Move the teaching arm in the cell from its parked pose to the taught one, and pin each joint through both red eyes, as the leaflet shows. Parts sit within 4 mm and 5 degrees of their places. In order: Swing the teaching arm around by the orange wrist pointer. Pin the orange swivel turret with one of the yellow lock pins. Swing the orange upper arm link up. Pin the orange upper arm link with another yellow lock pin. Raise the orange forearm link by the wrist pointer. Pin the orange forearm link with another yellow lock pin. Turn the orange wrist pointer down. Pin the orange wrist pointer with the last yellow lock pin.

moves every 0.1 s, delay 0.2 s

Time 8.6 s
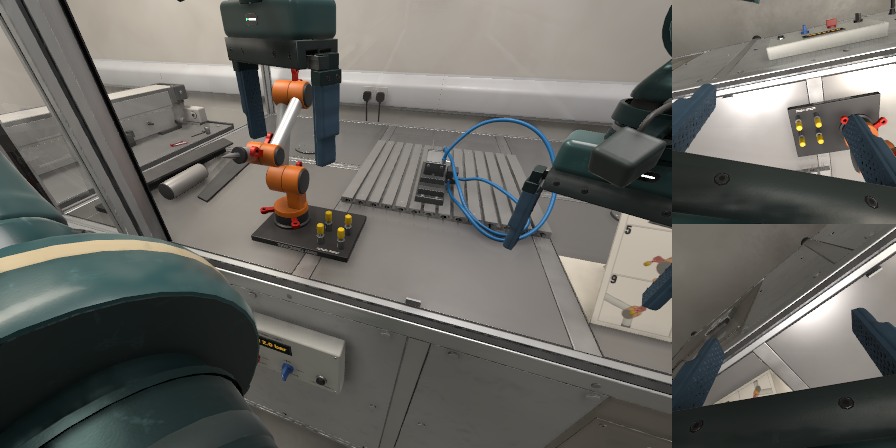C536 R560553302500600500428500569110e596509238 L485529327500600500428500569110e414490303 E544536

hold
L500498496
L499494489501501501500
L498489479502502501500
L498484469502503502500e497498492
L497481463502503502500e498497492
L497481462502503502500
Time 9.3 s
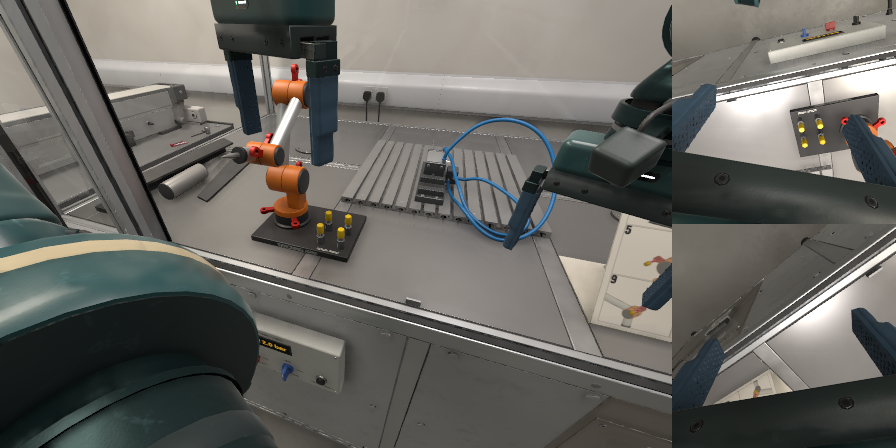C536 R560553302500600500428500569110e596509238 L485526320499600502429498571110e414489301 E544536

L497481462502503502500e501493488
L497480462502503502500e503494490
L497480463501503502500e504492486
L497481463501503502500e505491488
L498484467501503502500e506492492
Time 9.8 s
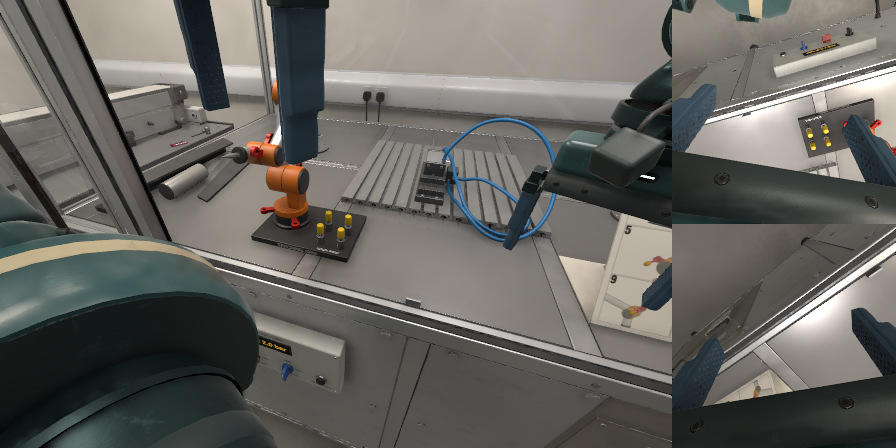C536 R560553302500600500428500569110e596509238 L483514297495600507434492575110e414485293 E544536

L498488477501502502500e506495497
L499493487e504498500
hold
hold
hold
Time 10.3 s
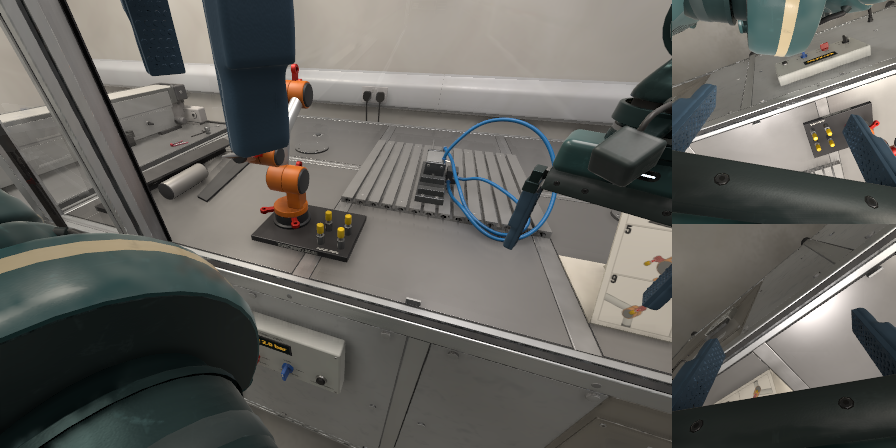C536 R560553302500600500428500569110e596509238 L482509286493599509437489577110e416482291 E544536

B499501503
B498504511
L499500500 B495508523
B492512534
B489515544
B487518553
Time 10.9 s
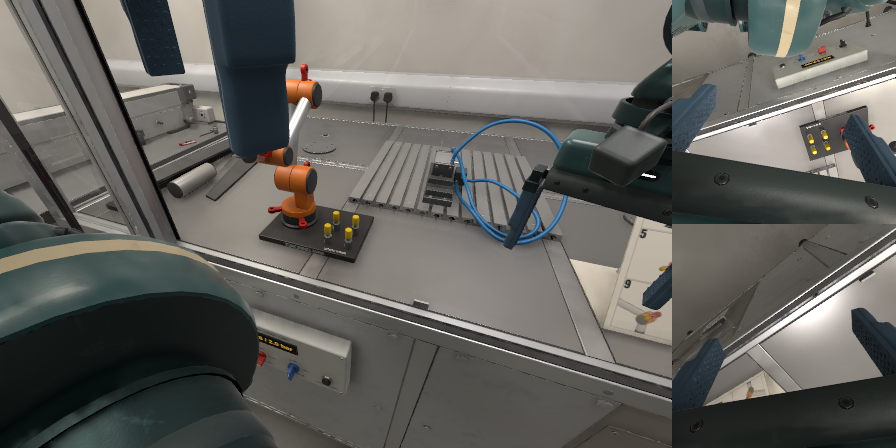C536 R560553302500600500428500569110e596509238 L482509286492599508437489577110e416482291 E544536

B486520562
B484522568
B483524573
B481526577
B481526579
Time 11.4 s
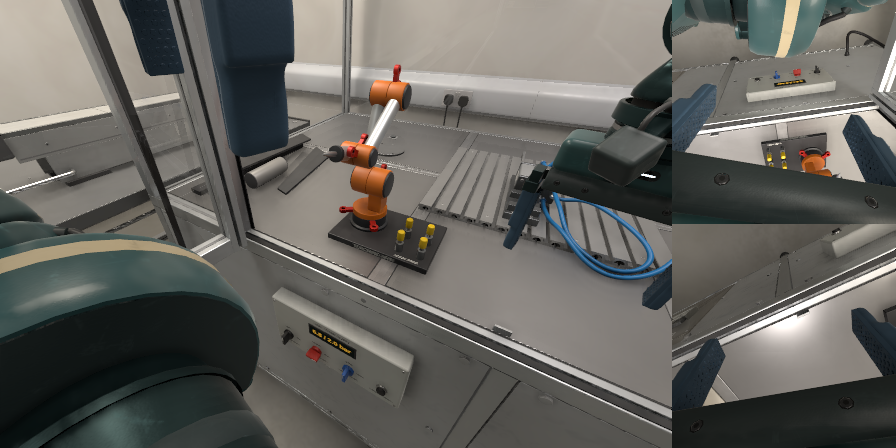C536 R560553302500600500428500569110e594509241 L482509286493599508437489577110e412482289 E544536

B481526579
B482525576
B482524573
B483522568
B485520562
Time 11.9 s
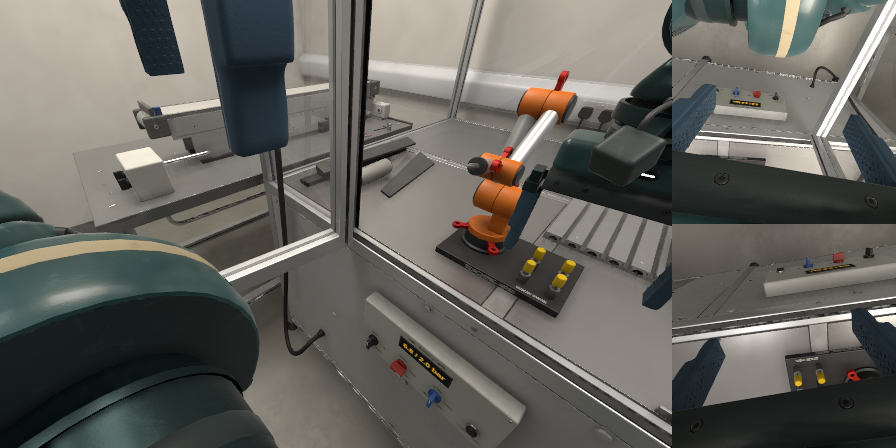C536 R560553302500600500428500569110e596509238 L482509286493599508437489577110e416483291 E544536

B488518554
B490515545
B492511535
B495508524
B497504513
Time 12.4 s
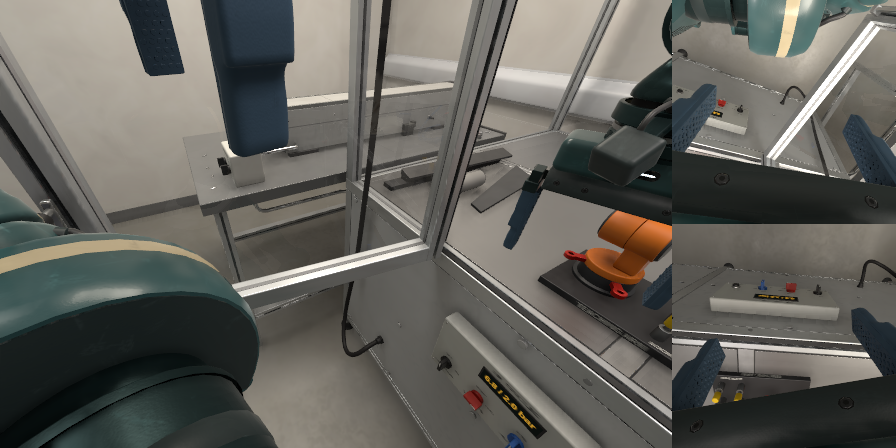C536 R560553302501600500428500569110e596509239 L482509286493599508437489577110e415483290 E544536

hold
hold
hold
hold
hold
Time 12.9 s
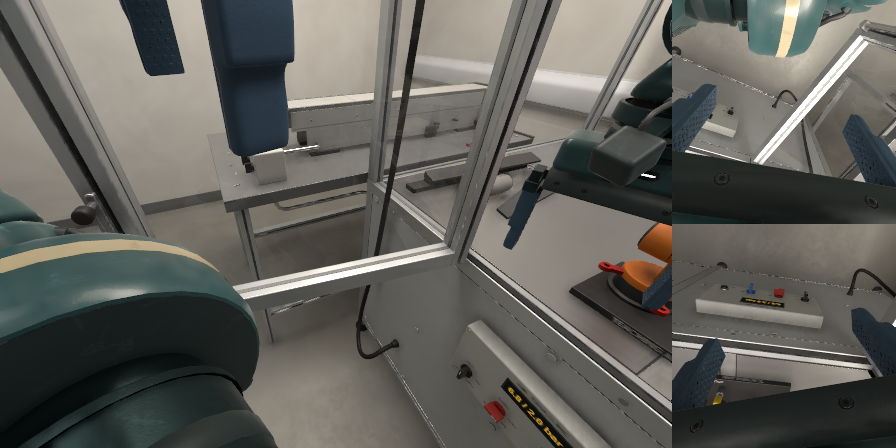C536 R560553302500600500428500569110e596509238 L482509286493599508437489577110e416483291 E544536

hold
hold
R499500500500501501500
R496500500501503504500
R493500500501506508500e505501495
R489500500501509512500e506501493
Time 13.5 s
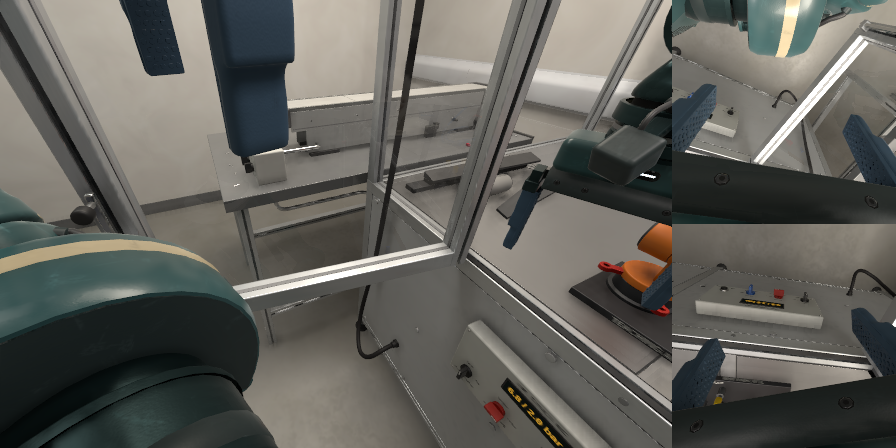C536 R560553302499600500428499570110e596509238 L482509286493599508437489577110e416482291 E544536

R485498500502513517500e509503490
R482495500501517521500e512505487
R480490501500521525500e514505485
R479484502498525529500e515506482
R480477504496528534500e516508479
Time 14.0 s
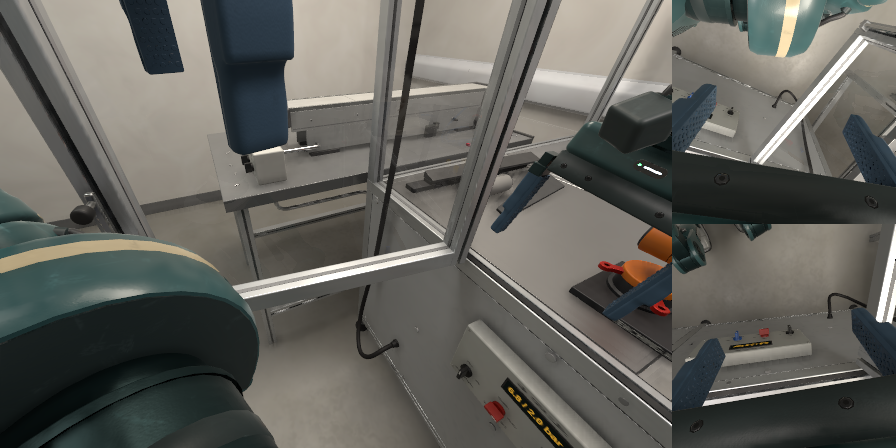C536 R552551302470595506450479584110e601511234 L482509286493599508437489577110e416483291 E544536

R483469506493531538500e517510477
R489461509490534541500e517510475
R498454512487536545500e517511472
R511449514483536549500e516511470
R526446516480536553500e515513469
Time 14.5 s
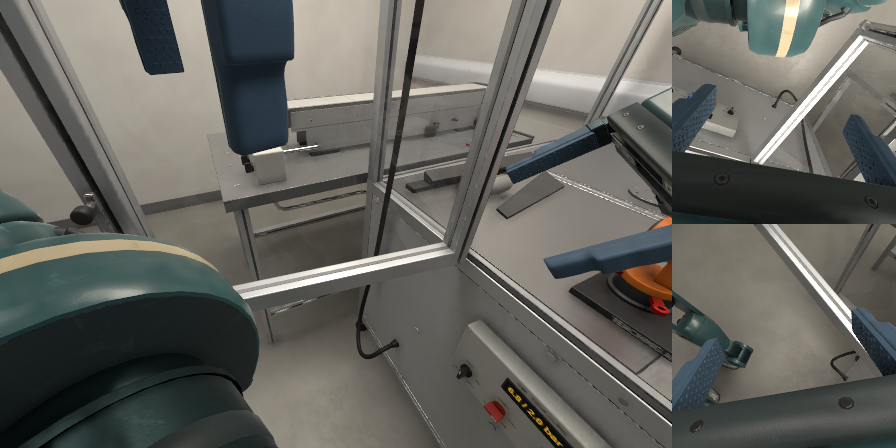C536 R544532306422554532529486595110e611516219 L482509286493599508437489577110e416482291 E544536

R540448517477535556500e514515468
R555454516475533558500e512515467
R569463514474532560500e510515466
R580477509475530562500e508515465
R586491502476528564500
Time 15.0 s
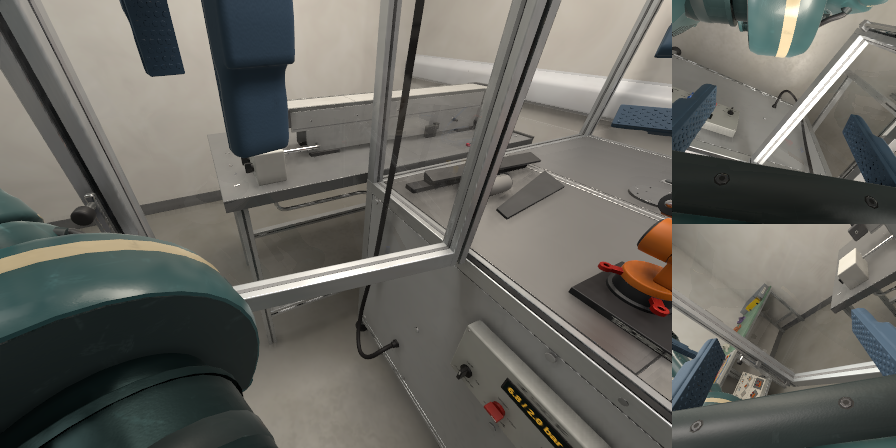C536 R564508314428499570553564555110e617521205 L482509286493599508437489577110e416483291 E544536

R588506496477526564500
R586520489479525563500
R578532482481523560500
R568541476482522557500
R557547472484521554500
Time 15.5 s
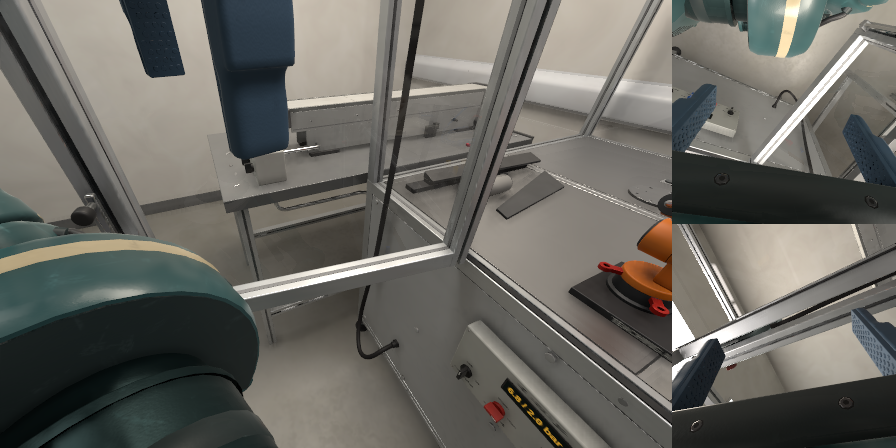C536 R609510313488485598462592509110e620529187 L482509286493599508437489577110e416483291 E544536

R546549469486520549500
R534550468488518544500
R524546469490516539500
R515540471491514534500
R509534475492512528500
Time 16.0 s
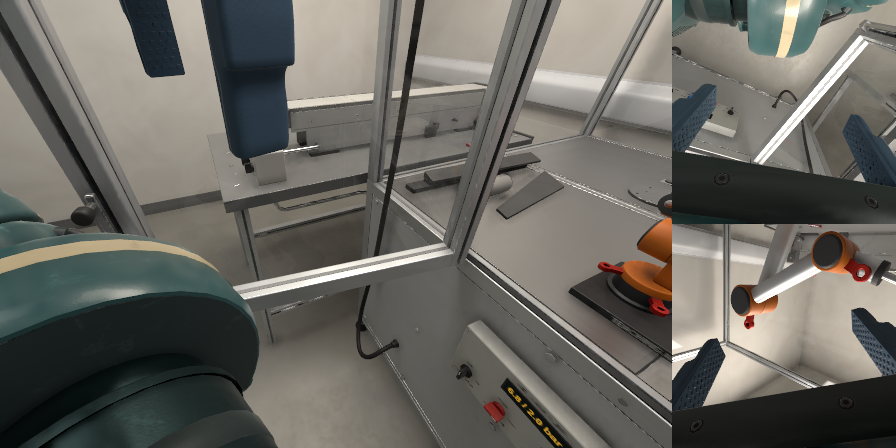C536 R635536297523519595405526518110e618535172 L482509286493599508437489577110e416483291 E544536

R505527480493510521500
R503520485495507515500
R501512491497504509500
R500505496498502504500
R500501499
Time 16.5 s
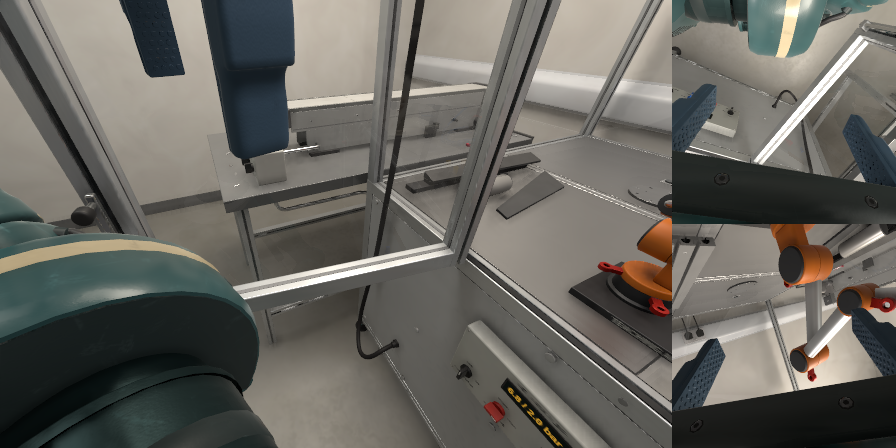C536 R639551286527541587407488535110e616538164 L482509286493599508437489577110e416483291 E544536

R500500500500500500500
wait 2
E490498
E467492
E435484
E402476
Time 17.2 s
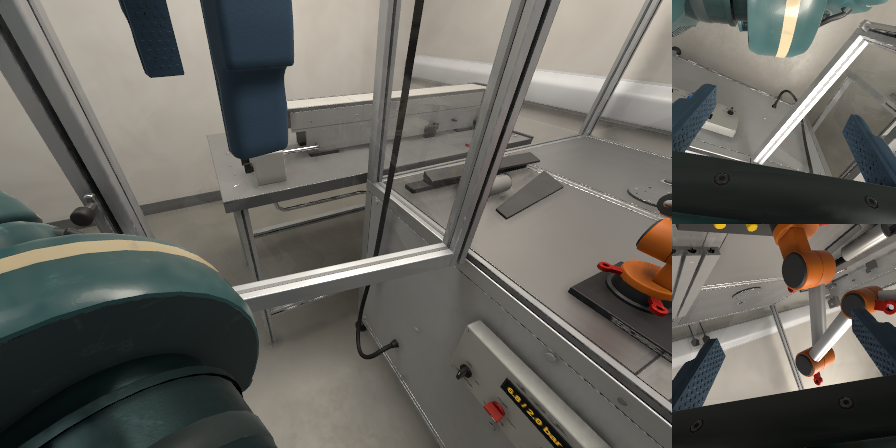C535 R638552288525543587407487534110e617538166 L481509286492599508435489575110e415483289 E543535

E375469
E357465
E351464
E358466
E376470
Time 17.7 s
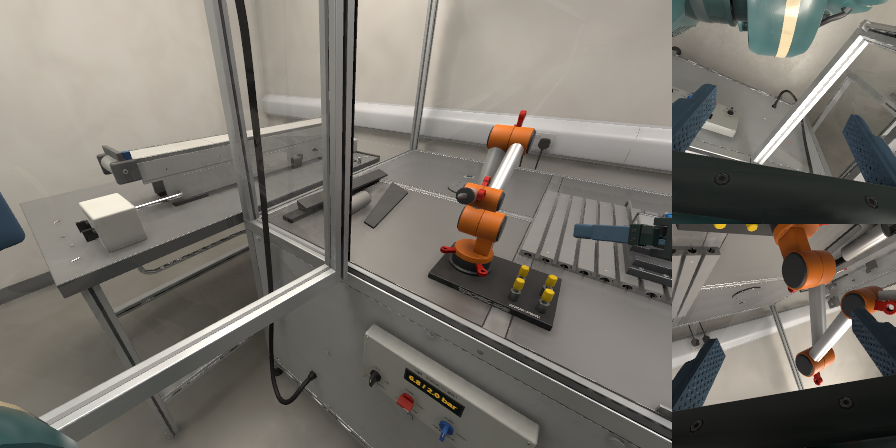C527 R582555354473543586404487477110e631541241 L452512266489599503404489527110e395486232 E509527

E405477
E440485
hold
hold
hold
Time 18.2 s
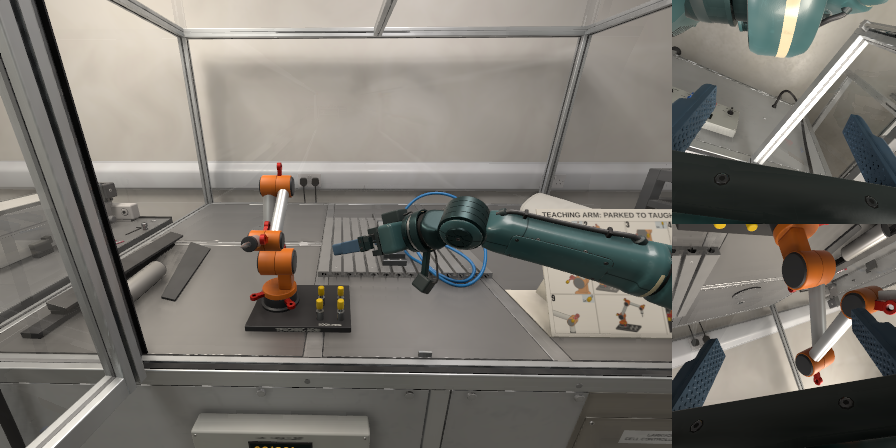C519 R501558379431543559431487429110e603544309 L438515235489599497405489472110e408489176 E477519

hold
hold
hold
R492498500498503499460
R482496501497507497460e483489514
R470493501495511496460
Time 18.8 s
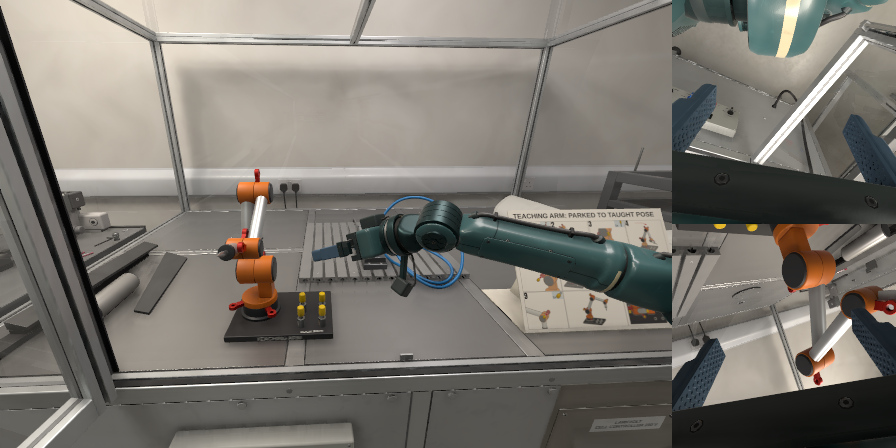C519 R498558379431543558432487428109e601544312 L438515234490599496405489470110e409489174 E476519

R462491501494514495460
R458490501493515494460
R459491501493516494460
R459491500493516494460e438474517
R459490499493516494460
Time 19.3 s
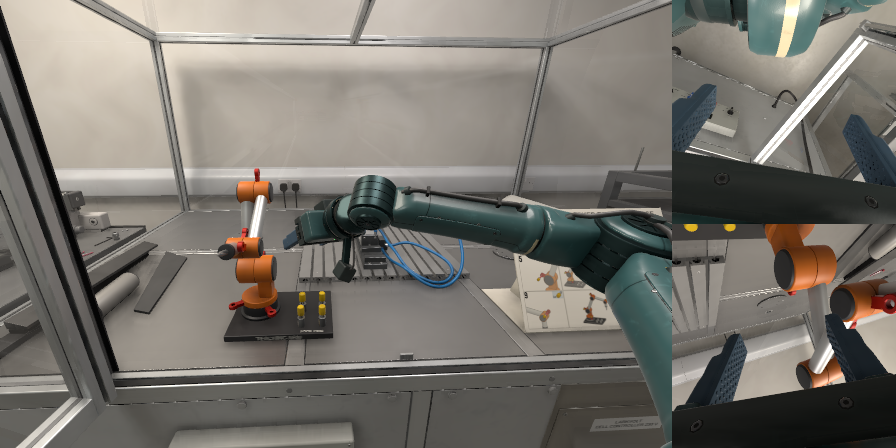C519 R477554380452557567415487450060e575533326 L438515234489599496405489470110e409489174 E476519

R458490499493516494460
R458491499492515494460
R458490499492515494467
R460490498493515494500
R463492498494513495500
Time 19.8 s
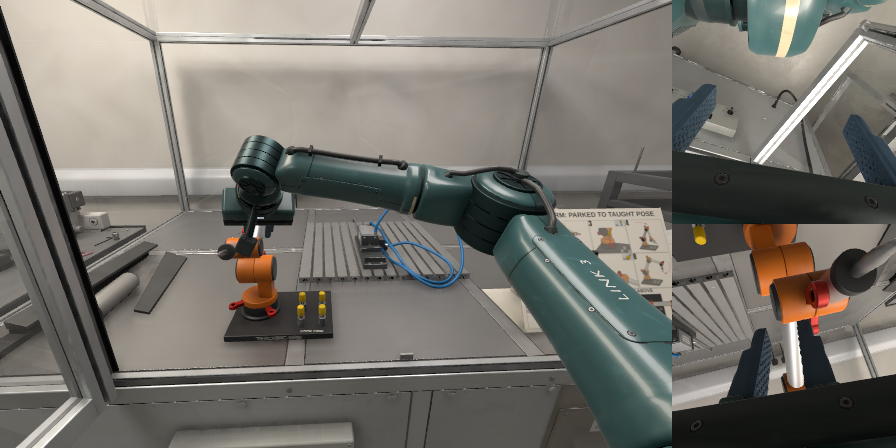C519 R454548380479571567403492478015e538523327 L438515234489599496405489470110e409489174 E476519

R467495499495511495500
R471503499496509496500
R474515499498506498500
R480525503499503499500
R488529509
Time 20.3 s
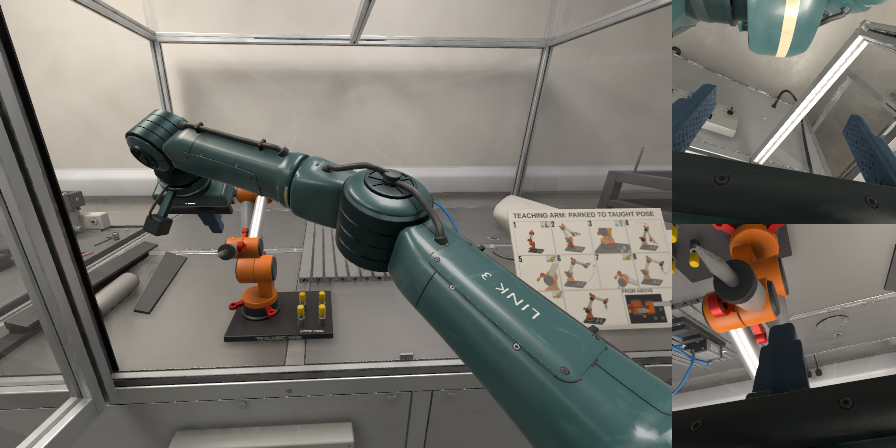C519 R437549378498578562400499498000e505524315 L438515234489599496405489470110e409489174 E476519

R497526512
R506521512
R515512507e524497517
R522503498500497500500e541490523
R529498491499494500500
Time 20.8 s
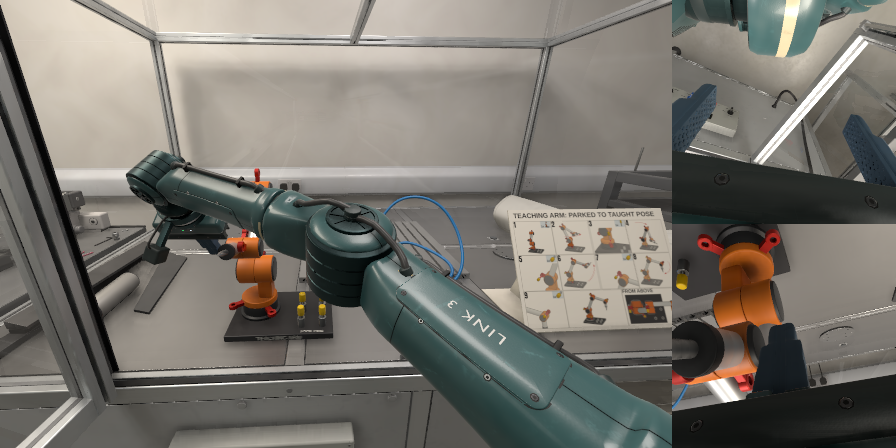C519 R437561383499578562400499499000e504530316 L438515234490599496405489470110e409489174 E476519

R535498492498493500500
R537498497498492499500
R537498504498492499500
R536498510498492499500
R534498517498492499500e537500506
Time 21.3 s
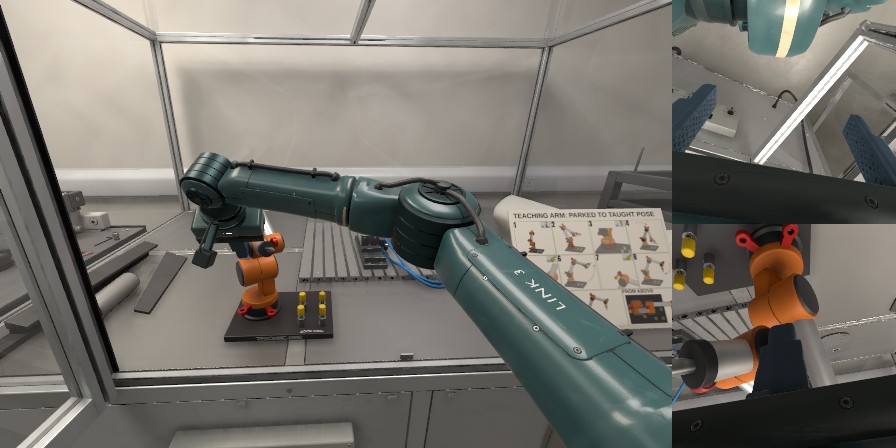C519 R453561381490580560401499485000e530527327 L438515234490599496405489470110e409489174 E476519

R531499522499492499500
R526499525499493499500
R521499524499494500500
R514499519499496500500
R508499512
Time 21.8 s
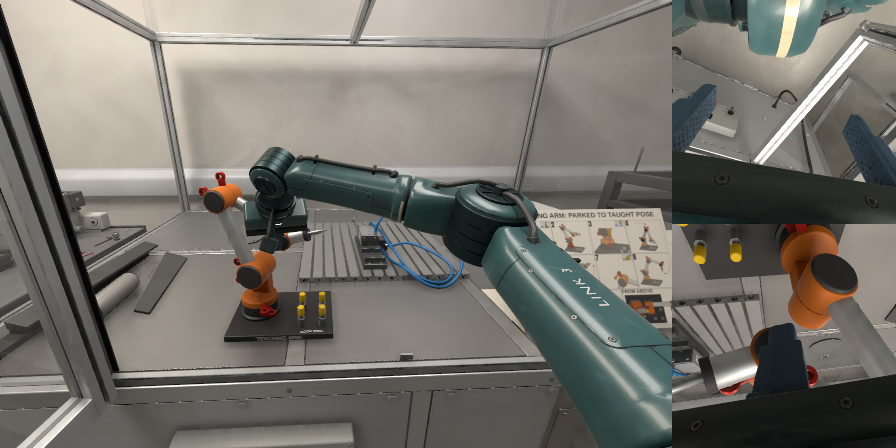C519 R466561390482581556404499471000e543528330 L438515234490599496405489470110e409489174 E476519

hold
R501500502
hold
hold
R502501496
R504503491501500500528
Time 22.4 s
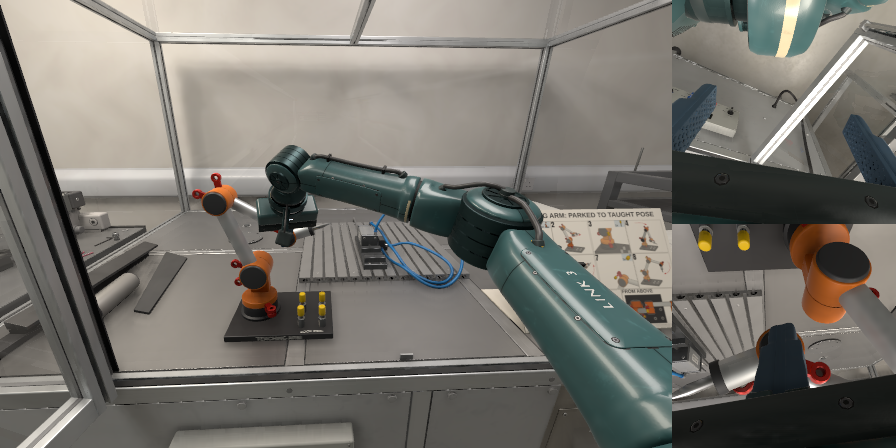C519 R469561393481581555405499469000e545530330 L438515234490599496405489470110e409489174 E476519

R507510490501498500500
R510518492501497500500
R514528497502495501500e526512501
R515534502503493502500e527515501
R516537505503493501500
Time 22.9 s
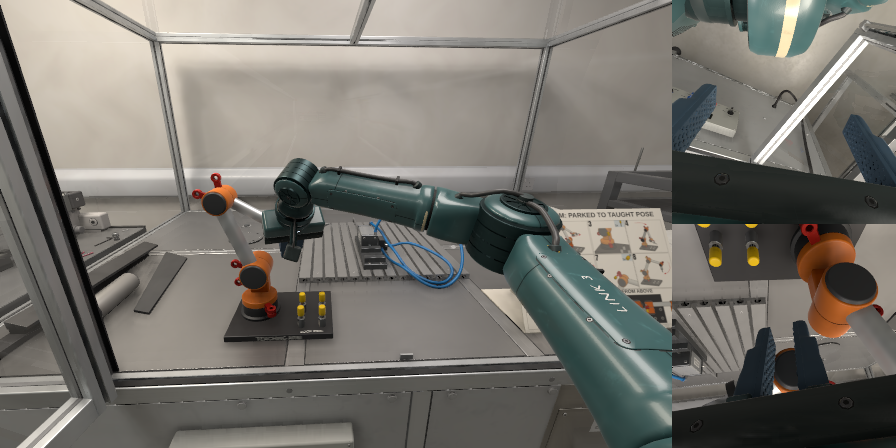C519 R474568390478580556407499464026e555533331 L438515234490599496405489470110e409489174 E476519

R514536505502493501500
R509534507502494501500
R504531510502496501500
R499529512501497501500
R496526514501498501500
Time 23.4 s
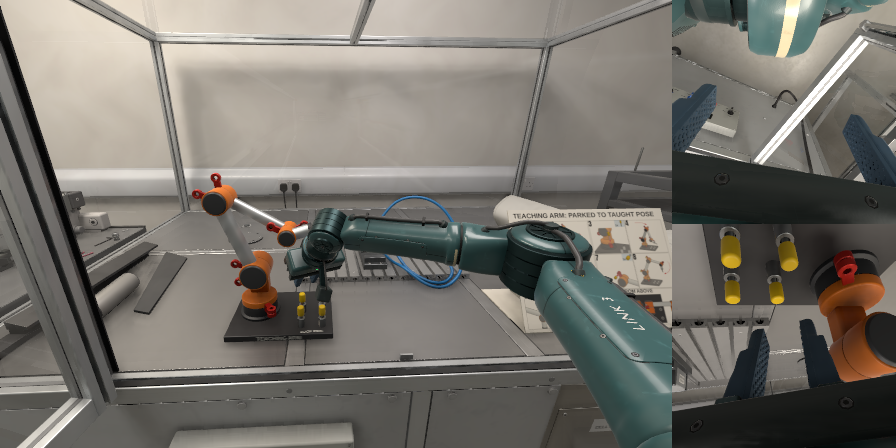C519 R479587393470577557411499454028e564543331 L438515234490599496405489470110e409489174 E476519

R494522514e488508503
R493519513
R494515512
R495513510
R496509507
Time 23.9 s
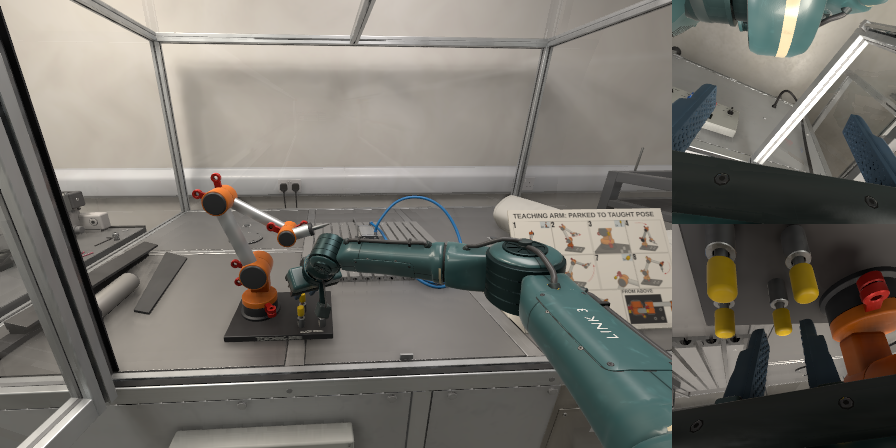C519 R477599401469576557412499453028e558548332 L438515234490599496405489470110e409489174 E476519

R497506504
R499502502
hold
hold
hold
R501500500500500500472
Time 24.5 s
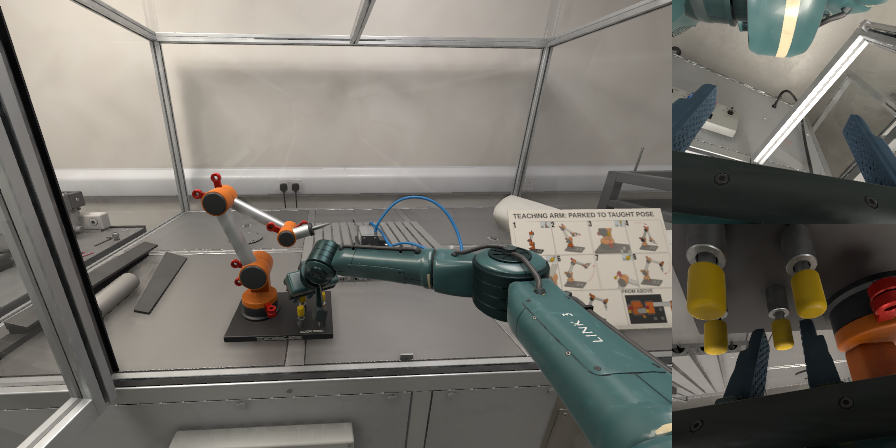C519 R475601403469576557412499453028e556550333 L438515234490599496405489470110e409489174 E476519

hold
hold
hold
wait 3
R500496500
R500492500
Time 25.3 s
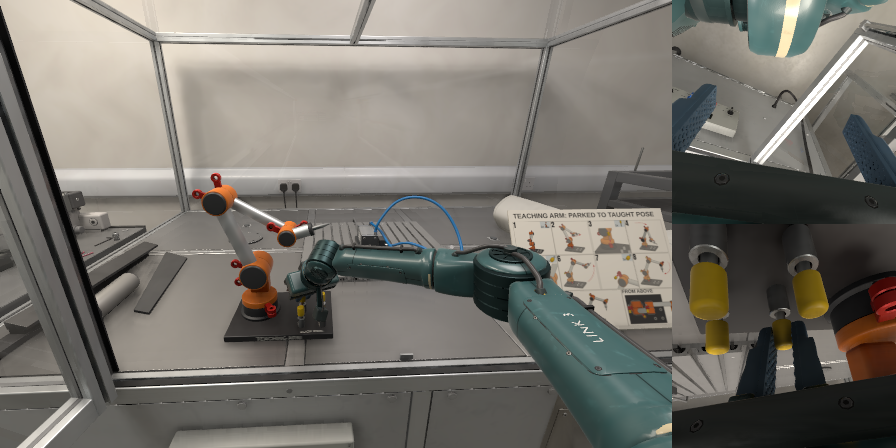C519 R476601403469576557412499453015e556550333 L438515234490599496405489470110e409489174 E476519

R500485500
R499481499
R495482494
R490487488
R485489483
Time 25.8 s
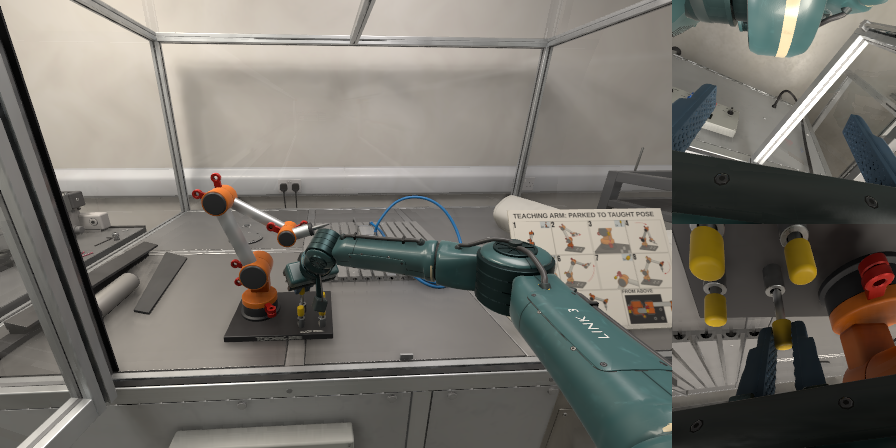C519 R475594402468576557412499453015e557547333 L438515234490599496405489470110e409489174 E476519

R483490481e493491500
R482492482e491491500
R481494485
R480497491
R480499497
